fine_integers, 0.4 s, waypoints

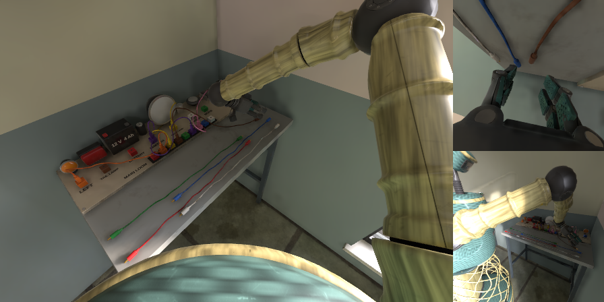R 853 -113 61, 43 -70 -57, 85 52 0, 54. Base. Camera 130 2 562, 68 2 -74, 3 -100 0
85293,-11285,6139,10935,19524,-5777,5443,0,0,0

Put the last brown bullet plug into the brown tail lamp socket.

85016,-11485,4215,10846,19566,-5730,2695,0,1,0
